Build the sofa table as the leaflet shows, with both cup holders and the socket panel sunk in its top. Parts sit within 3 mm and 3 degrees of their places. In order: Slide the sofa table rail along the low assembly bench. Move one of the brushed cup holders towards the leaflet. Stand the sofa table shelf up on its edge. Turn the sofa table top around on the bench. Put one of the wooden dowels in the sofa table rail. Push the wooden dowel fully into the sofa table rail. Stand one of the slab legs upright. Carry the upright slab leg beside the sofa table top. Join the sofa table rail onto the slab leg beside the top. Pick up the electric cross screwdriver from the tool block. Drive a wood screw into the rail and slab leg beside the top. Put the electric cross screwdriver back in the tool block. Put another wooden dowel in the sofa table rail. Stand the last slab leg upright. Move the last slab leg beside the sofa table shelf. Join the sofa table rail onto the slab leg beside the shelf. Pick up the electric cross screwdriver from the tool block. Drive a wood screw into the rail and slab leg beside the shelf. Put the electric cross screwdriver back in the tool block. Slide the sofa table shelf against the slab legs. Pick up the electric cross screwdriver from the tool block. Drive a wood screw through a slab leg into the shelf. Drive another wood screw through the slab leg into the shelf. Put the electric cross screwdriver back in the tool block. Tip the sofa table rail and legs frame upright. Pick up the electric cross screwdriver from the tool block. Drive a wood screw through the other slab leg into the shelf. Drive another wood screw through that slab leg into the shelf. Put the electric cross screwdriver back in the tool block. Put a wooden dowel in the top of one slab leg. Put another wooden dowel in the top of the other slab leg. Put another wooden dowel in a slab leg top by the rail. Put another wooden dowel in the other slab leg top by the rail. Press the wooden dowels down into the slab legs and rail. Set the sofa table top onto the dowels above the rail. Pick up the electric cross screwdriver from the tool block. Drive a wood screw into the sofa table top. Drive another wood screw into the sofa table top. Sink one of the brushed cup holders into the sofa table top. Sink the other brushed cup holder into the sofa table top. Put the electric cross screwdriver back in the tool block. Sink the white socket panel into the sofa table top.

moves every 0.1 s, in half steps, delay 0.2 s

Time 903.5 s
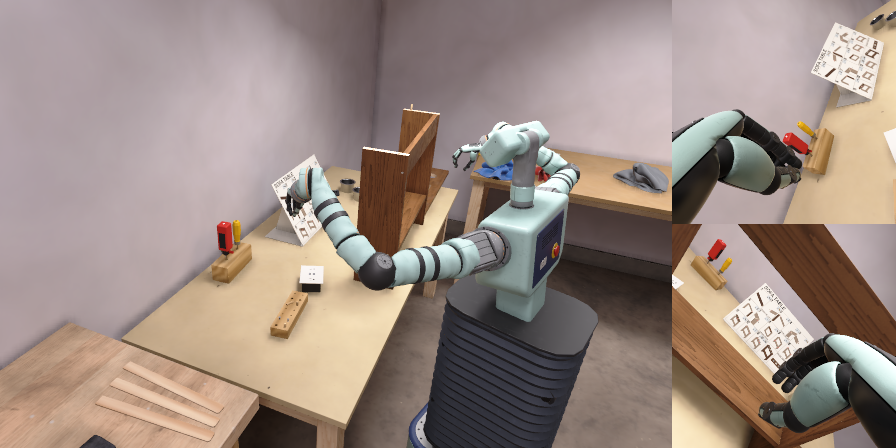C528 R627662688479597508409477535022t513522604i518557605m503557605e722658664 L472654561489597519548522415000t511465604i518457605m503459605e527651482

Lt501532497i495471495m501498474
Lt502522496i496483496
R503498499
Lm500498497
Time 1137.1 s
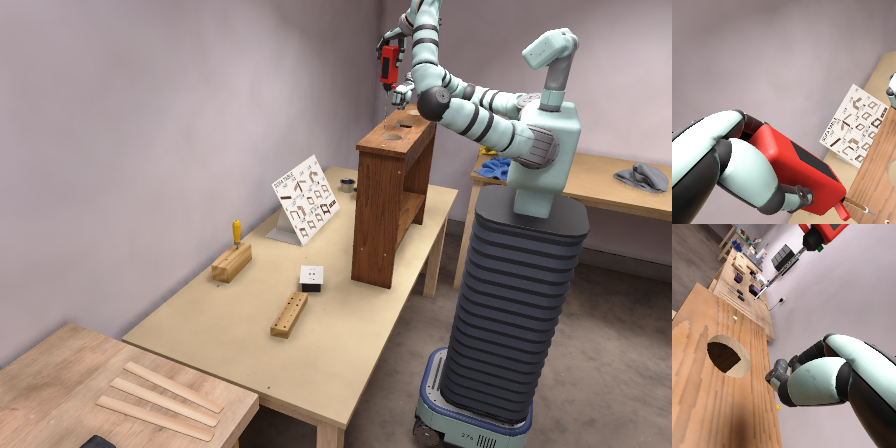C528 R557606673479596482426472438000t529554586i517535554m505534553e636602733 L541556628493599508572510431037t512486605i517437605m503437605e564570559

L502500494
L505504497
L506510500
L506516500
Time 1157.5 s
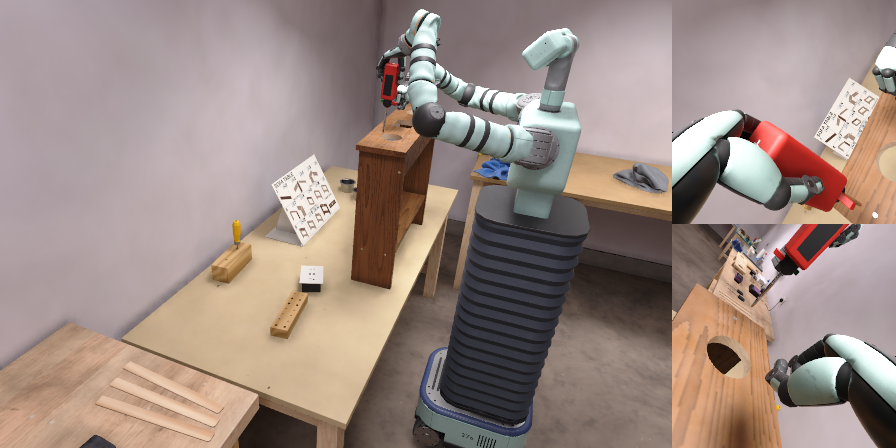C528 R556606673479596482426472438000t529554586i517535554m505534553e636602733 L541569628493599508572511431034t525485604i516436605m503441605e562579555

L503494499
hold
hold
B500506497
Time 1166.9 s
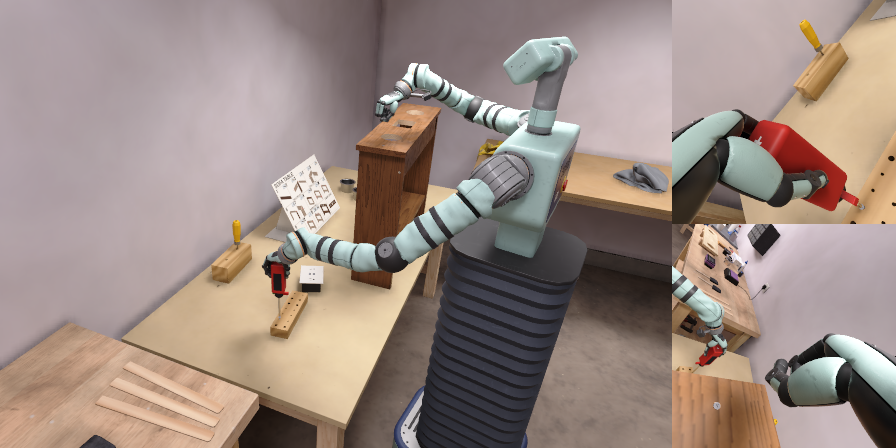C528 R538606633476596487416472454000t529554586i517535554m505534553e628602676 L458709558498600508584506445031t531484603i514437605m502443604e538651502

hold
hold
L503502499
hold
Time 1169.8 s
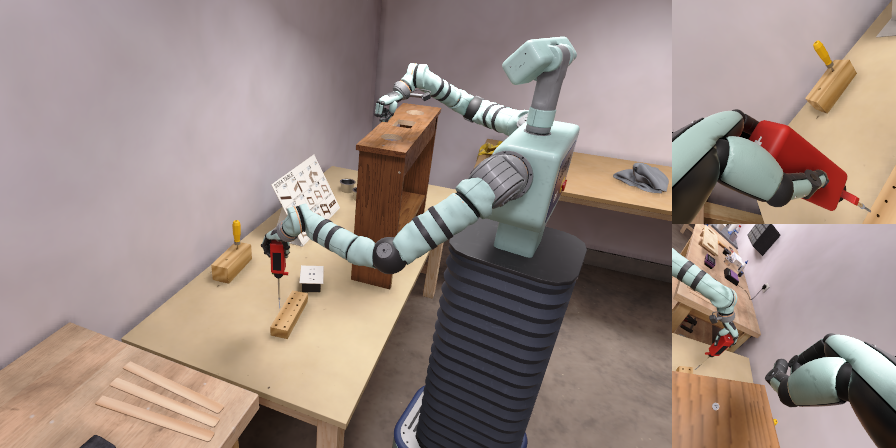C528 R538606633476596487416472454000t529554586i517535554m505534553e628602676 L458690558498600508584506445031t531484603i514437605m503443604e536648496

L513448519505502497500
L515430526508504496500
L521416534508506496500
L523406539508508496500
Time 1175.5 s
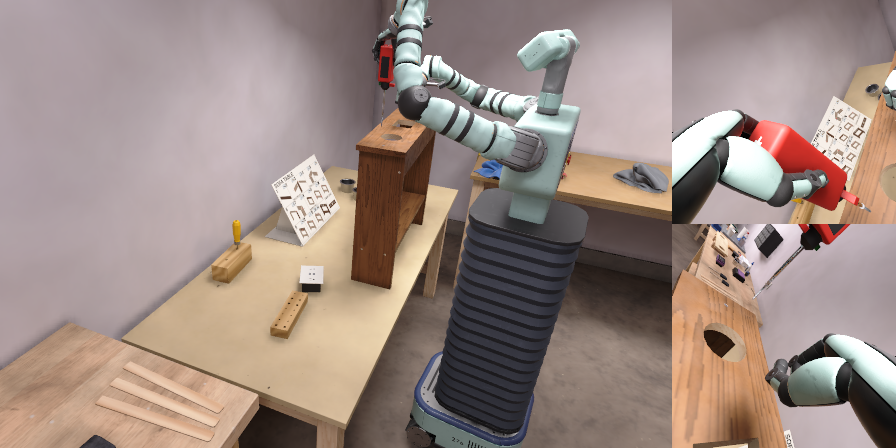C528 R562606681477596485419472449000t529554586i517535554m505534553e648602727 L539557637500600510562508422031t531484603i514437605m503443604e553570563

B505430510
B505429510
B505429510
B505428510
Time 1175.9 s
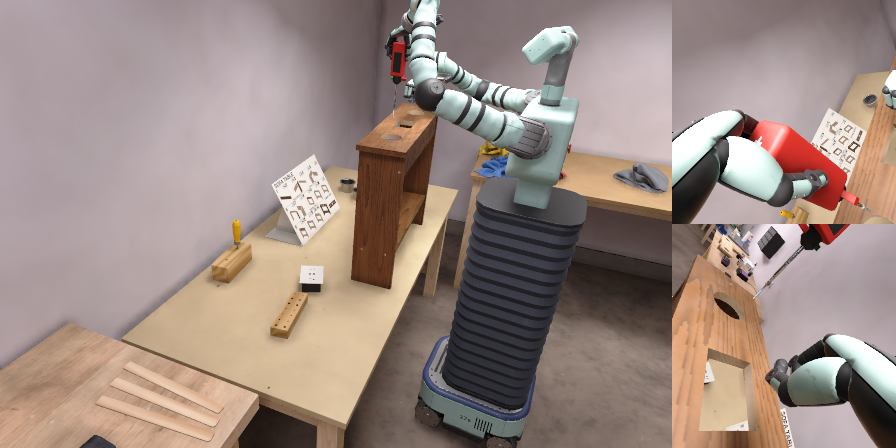C528 R573606706477596484420472446000t529554586i517535554m505534553e657602755 L551557661500600510564508424031t531484603i514437605m503443604e567570588

B505429510
B505429511
B505430510
B505433510
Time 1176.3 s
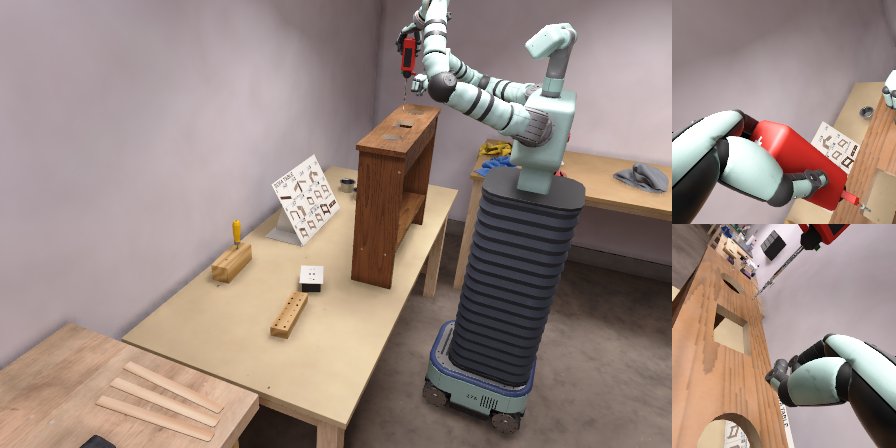C528 R583606733478596484422472444000t529554586i517535554m505534553e666602784 L564557687499600510567508426031t531484603i514437605m503443604e581570614

B505434510
B504436509
B504440508
B504443508
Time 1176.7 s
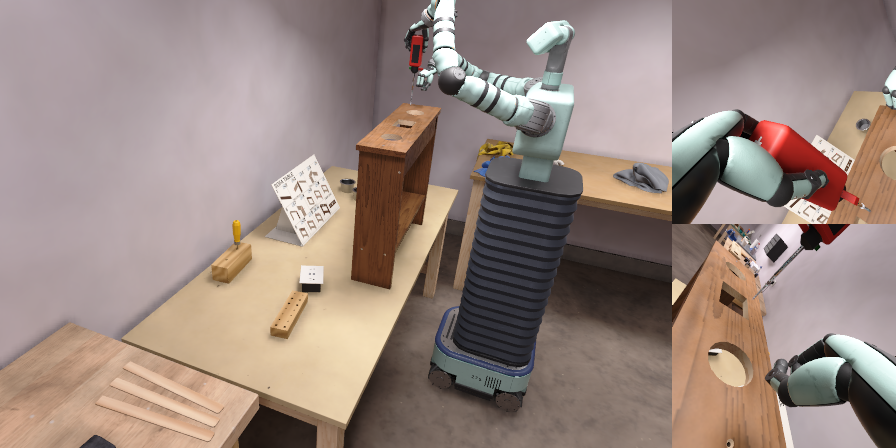C528 R592606758478596483424472441000t529554586i517535554m505534553e673602812 L574557712499600510569507428031t531484603i514437605m503443604e594570639

B504446508
Li502514497m500505499 B504450508
B503454507
B502458506
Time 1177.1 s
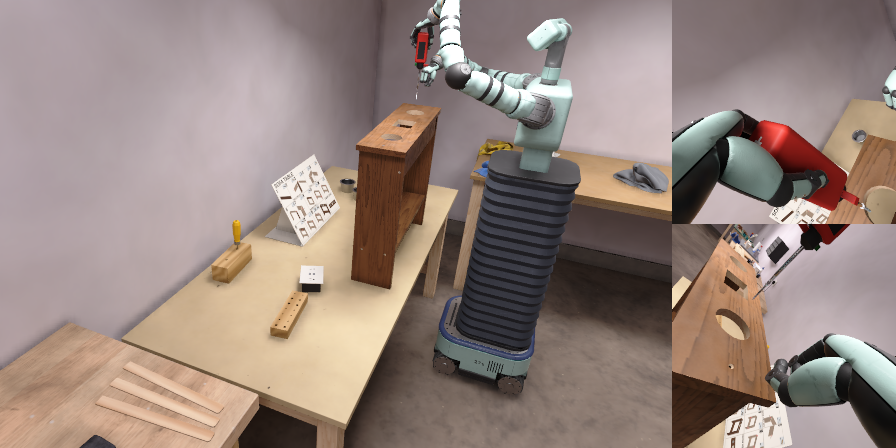C528 R599606777478596482425472440000t529554586i517535554m505534553e679602835 L582557731499600509571507430031t531484603i514437605m503443604e605570661

B502463505
B502468504
B502473504
B502478504
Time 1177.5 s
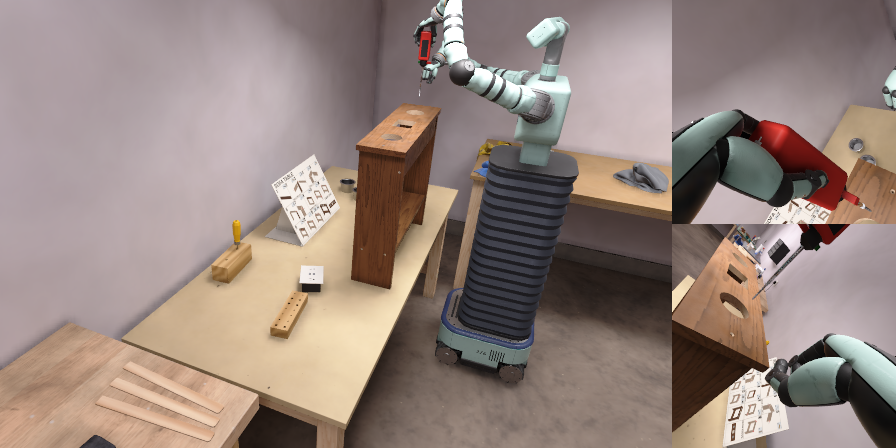C528 R604606793479596482426472438000t529554586i517535554m505534553e683602853 L587557747499600509572507431031t531484603i515437605m502443604e612570677

B501484502
B501489501
hold
hold
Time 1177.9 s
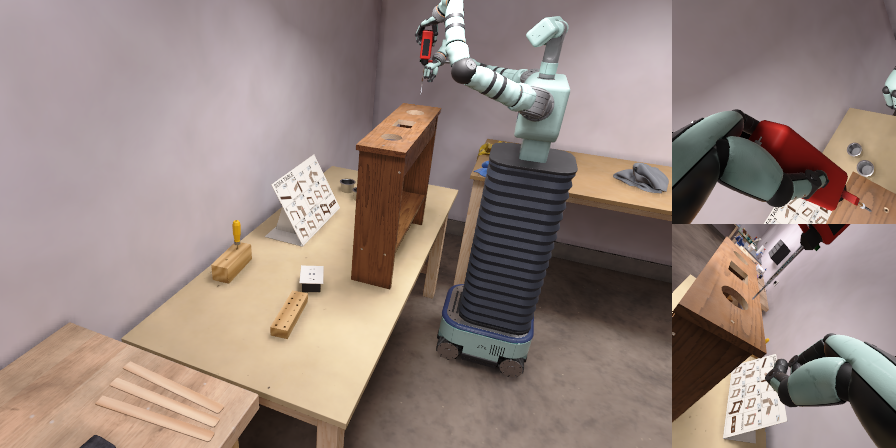C528 R606606802479596482427472438000t529554586i517535554m505534553e685602862 L590557756499600509573507432031t531484603i515437605m502443604e615570686

hold
hold
hold
hold
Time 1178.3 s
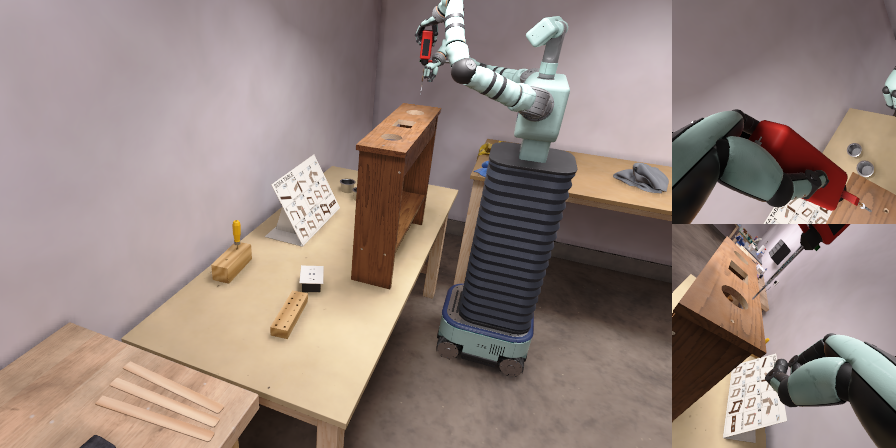C528 R606606802479596482427472437000t529554586i517535554m505534553e685602864 L590557755499600510573508432031t531484603i515437605m502443604e616570687

hold
L505500504
L506504502
L506510500
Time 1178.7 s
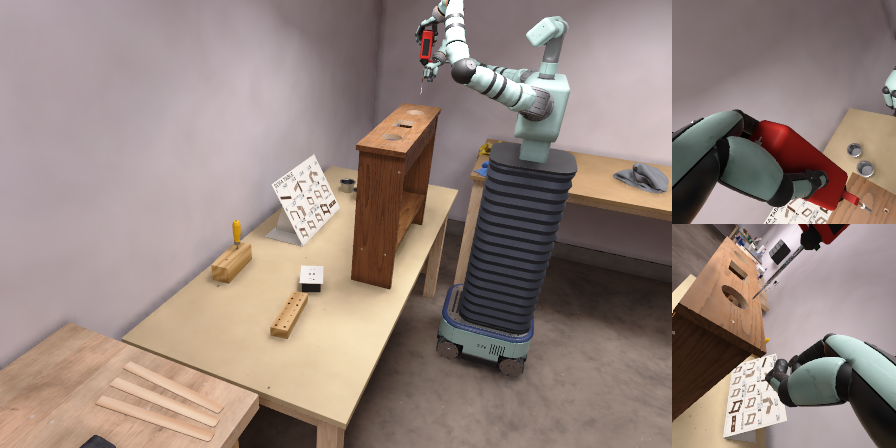C528 R606606802479596482427472437000t529554586i517535554m505534553e685602863 L590557755499600510573507432031t531484603i515437605m502443604e616570687

L506514500
L507516504
L508516507
L508516507
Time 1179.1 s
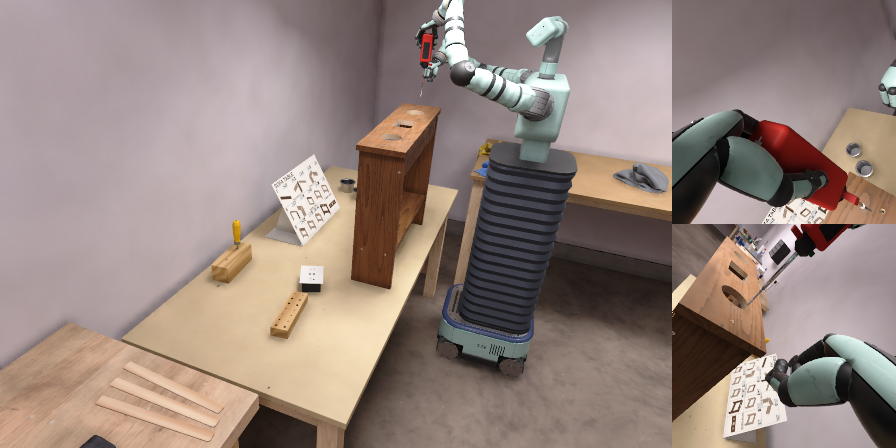C528 R606606802479596482427472437000t529554586i517535554m505534553e685602863 L591561756499600510573508432031t531484603i515437605m502443604e615572686

L508516507
L508516507
L507516504
L506512502
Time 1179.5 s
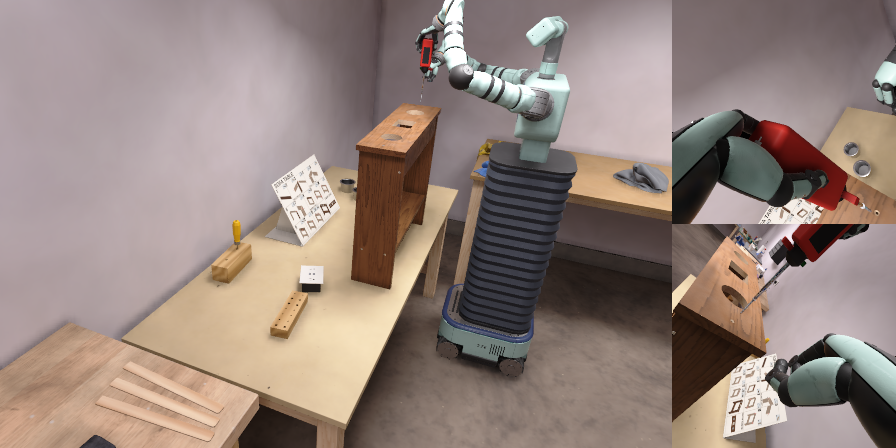C528 R606606802479596482427472437000t529554586i517535554m505534553e685602863 L592566758499600510573508432031t531484603i515437605m502443604e614575686

L506506502
hold
hold
hold
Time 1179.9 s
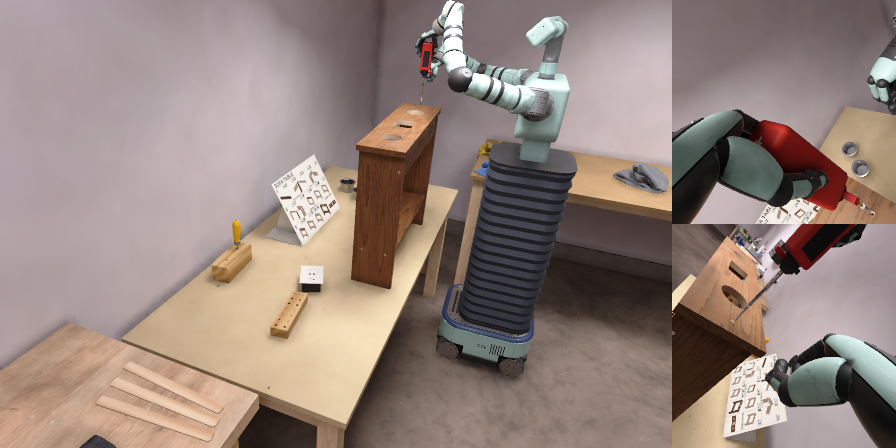C528 R606606802479596482427472437000t529554586i517535554m505534553e685602863 L593569759499600510573508432031t531484603i515437605m502443604e614578685

L503496497
hold
L503498497
L504498495
L504498495
L503498497
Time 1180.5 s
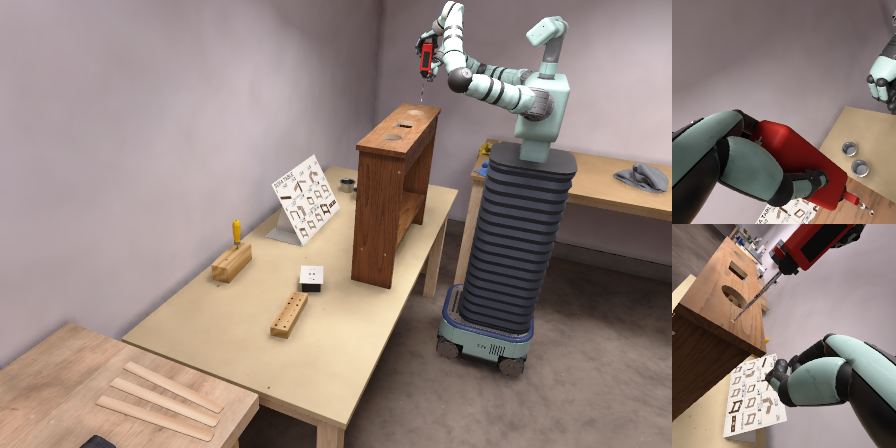C528 R606606802479596482427472437000t529554586i517535554m505534553e685602863 L593569759499600510573508432031t531484603i515437605m502443604e613578685

hold
hold
L503496497
L503498497
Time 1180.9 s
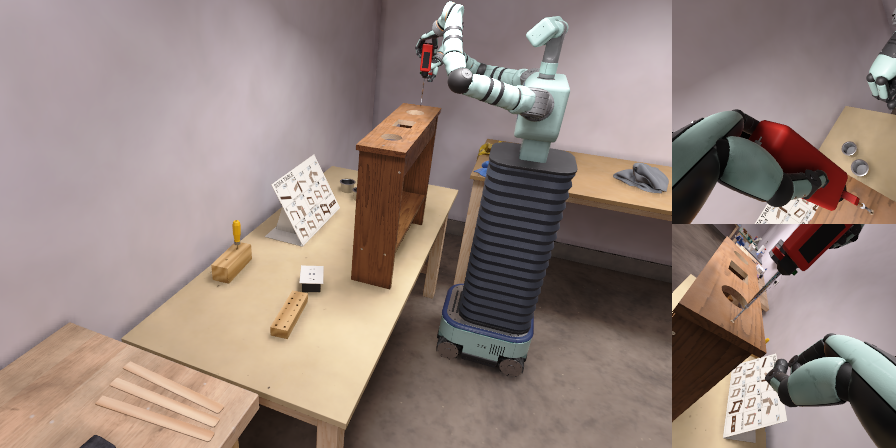C528 R606606802479596482427472437000t529554586i517535554m505534553e685602863 L593570759499600510573508432031t531484603i515437605m502443604e613578685

L503498499
L503500499
L503500497
L503500497
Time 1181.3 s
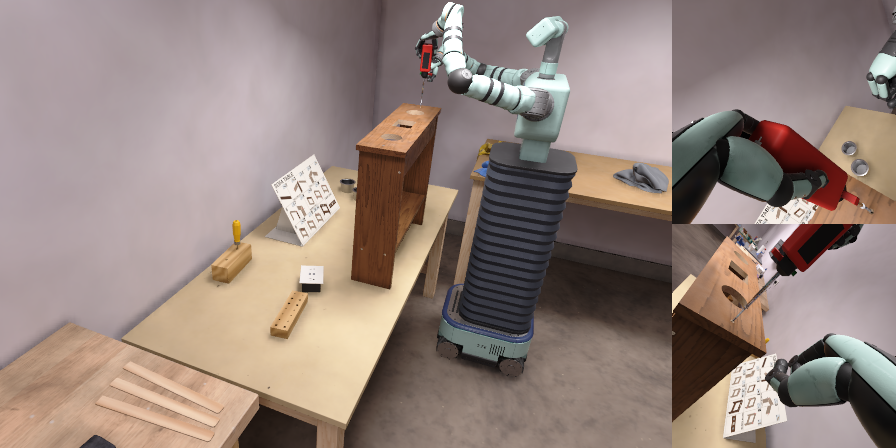C528 R606606802479596482427472437000t529554586i517535554m505534553e685602863 L592570758499600510573507432031t531484603i515437605m502443604e613579684

L504500499
L504500499e497508510
L503500499
L503500499
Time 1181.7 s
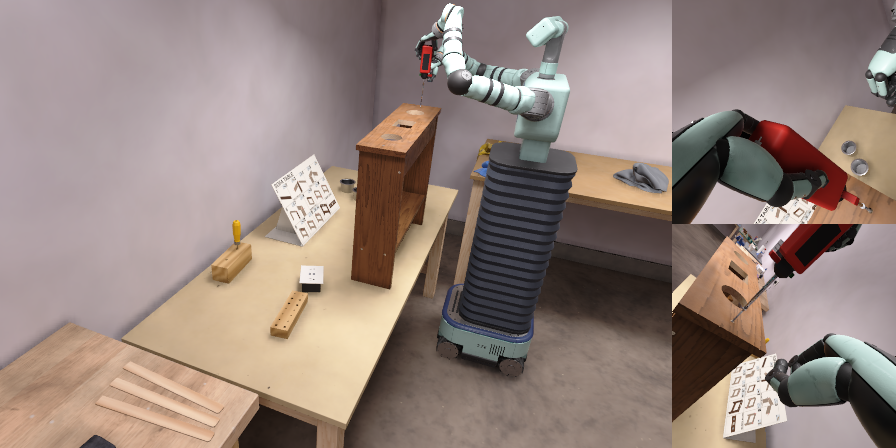C528 R606606802479596482427472437000t529554586i517535554m505534553e685602863 L593572758499600510573508432031t531484603i515437605m502443604e613580684

hold
hold
hold
L504498499
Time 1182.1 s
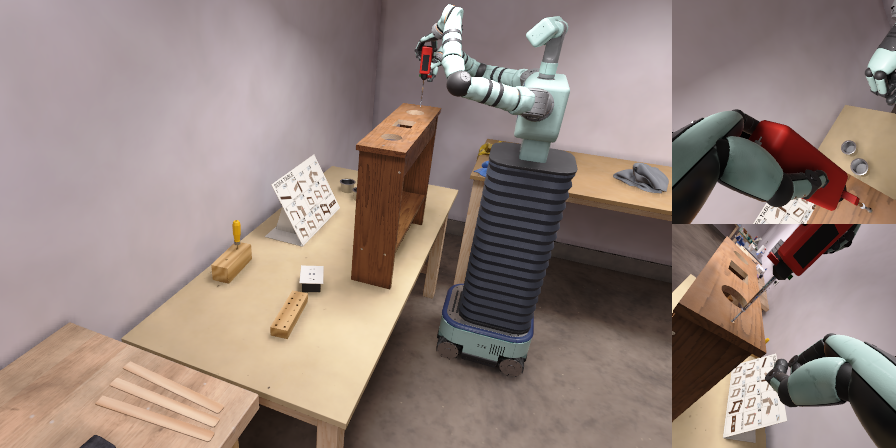C528 R606606802479596482427472437000t529554586i517535554m505534553e685602863 L592572758499600510573507432031t531484603i515437605m502443604e613581684

L504502499
L503506499
L503506497
L503504497
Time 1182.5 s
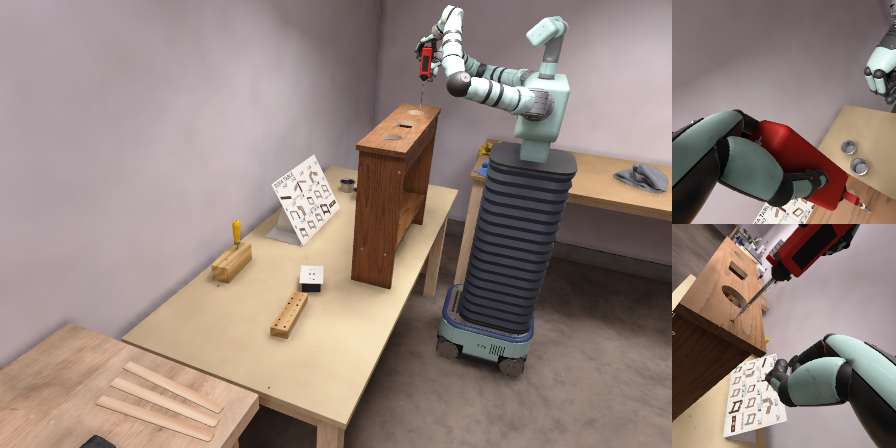C528 R606606802479596482427472437000t529554586i517535554m505534553e685602864 L593573758499600510573508432031t531484603i515437605m502443604e613581684

L503504499
hold
hold
hold
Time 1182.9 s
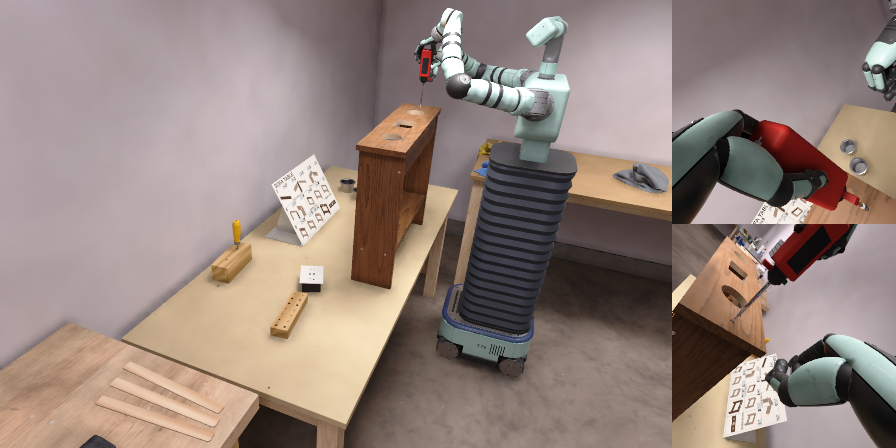C528 R606606802479596482427472437000t529554586i517535554m505534553e685602863 L592576758499600510573507432031t531484603i515437605m502443604e612583683

L505498497
L505500497
L503502499
L503506499
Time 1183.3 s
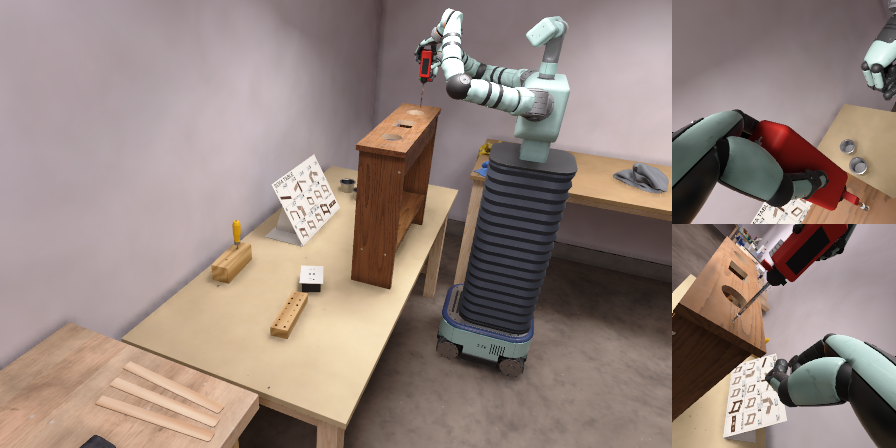C528 R606606802479596482427472437000t529554586i517535554m505534553e685602864 L593576758499600510573508432031t531484603i515437605m502443604e612583683

L503508499498500499500
L500512500
L500514500
L500516500
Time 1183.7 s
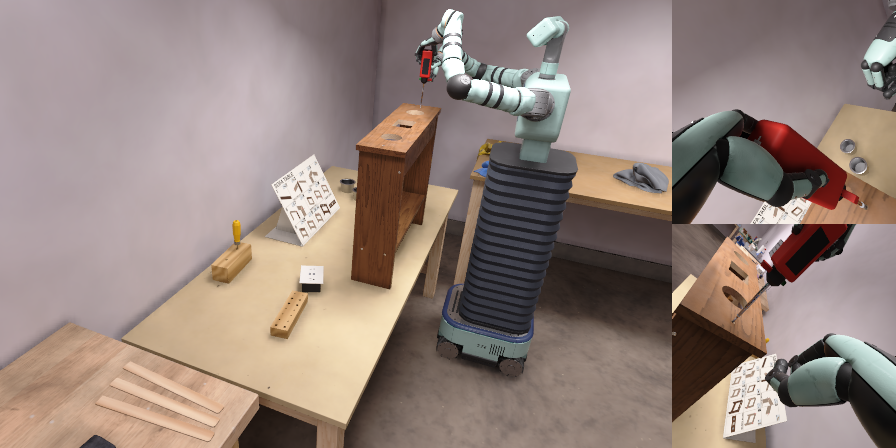C528 R607606802479596482427472437000t529554586i517535554m505534553e685602863 L593576758498600509573508432031t532484603i515437605m502443604e612584683

L498516499
L498516499t485475494i502515497m501504499
hold
hold
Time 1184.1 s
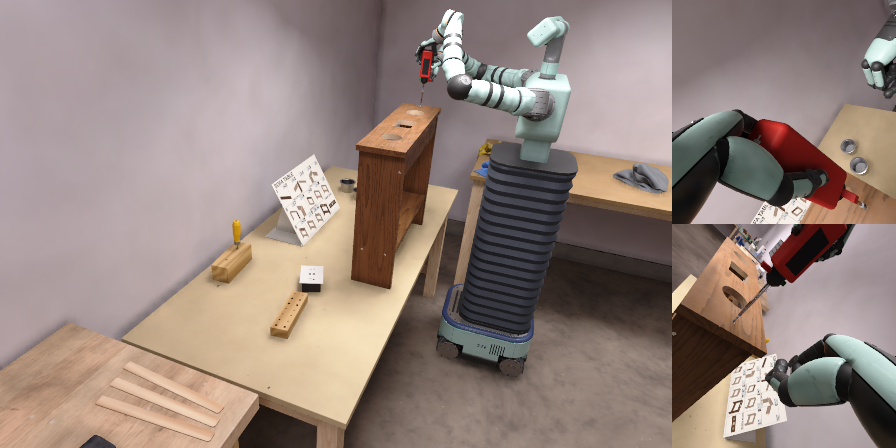C528 R607606802479596482427472437000t529554586i517535554m505534553e685602863 L593576758498600510573508432031t532483603i515437605m502443604e612584683

L498516499
hold
hold
L498516499
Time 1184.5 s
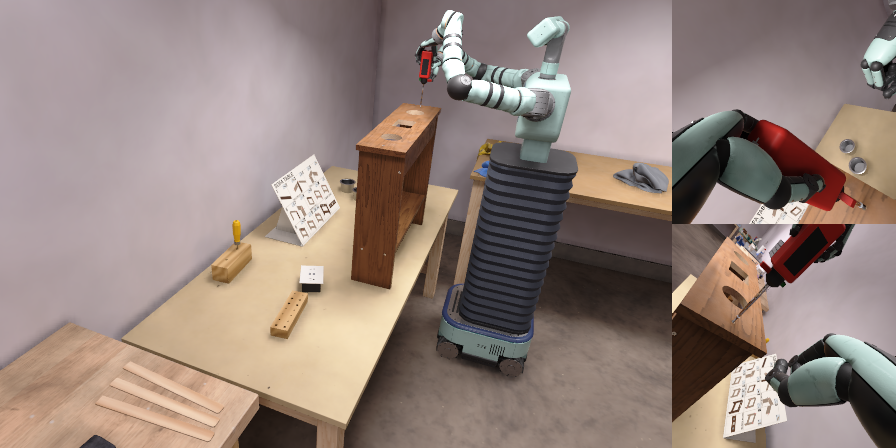C528 R607606802479596482427472437000t529554586i517535554m505534553e685602863 L593577758499600510573508432033t527484604i516436605m503441604e612584683

hold
hold
hold
hold
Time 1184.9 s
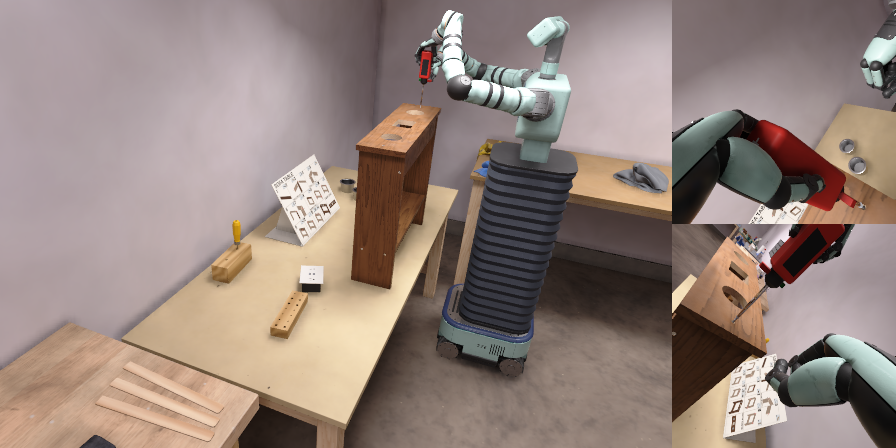C528 R607606802479596482427472437000t529554586i517535554m505534553e685602863 L593577758499600510573507432033t526485604i516436605m503441604e612584683

L499514497
L499514497
L498514499
hold
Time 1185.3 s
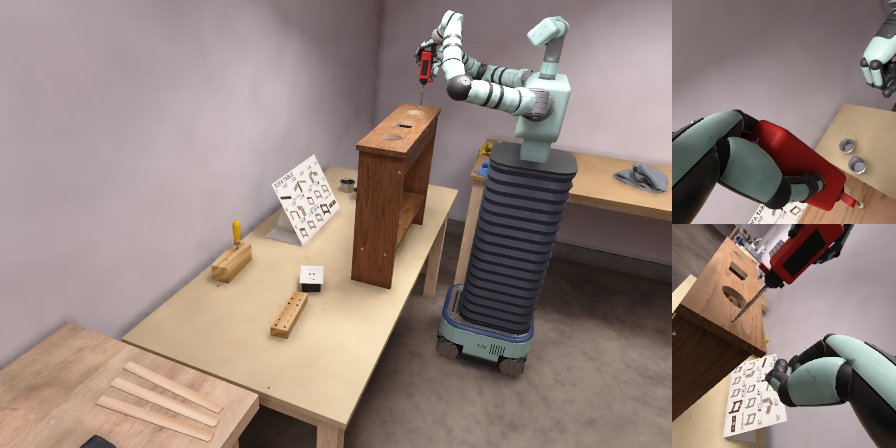C528 R607606802479596482427472437000t529554586i517535554m505534553e685602863 L593577758499600510573507432033t526485604i516436605m503441604e612585683

hold
hold
hold
L499514497
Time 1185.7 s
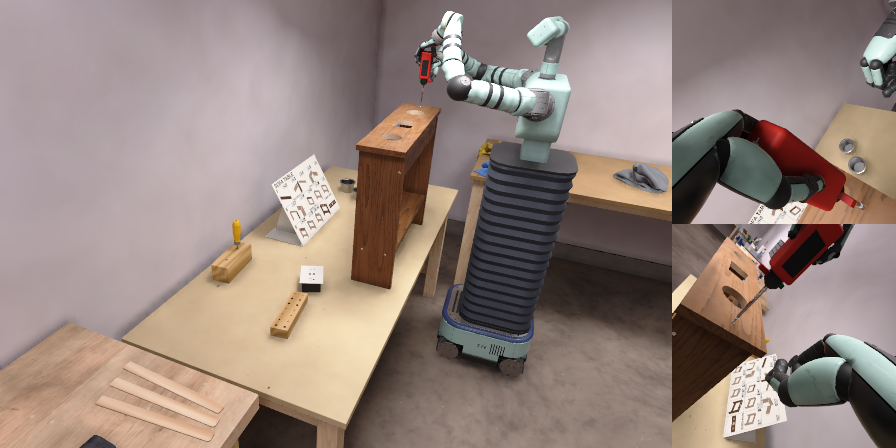C528 R607606802479596482427472437000t529554586i517535554m505534553e685602863 L593578758499600510573507432033t527485604i516436605m503441604e612585683

L499516497
hold
L498516499
hold
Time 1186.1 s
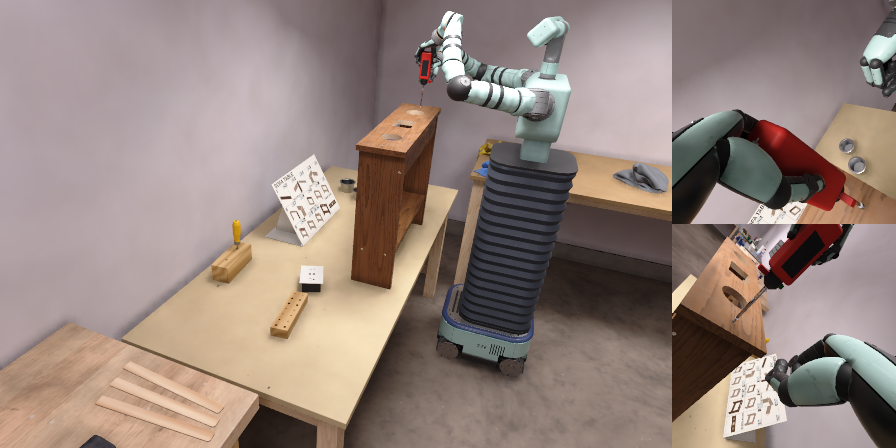C528 R607606802479596482427472437000t529554586i517535554m505534553e685602863 L593578758499600510573507432033t527484604i516436605m503441604e612585683

L498516499
hold
hold
hold
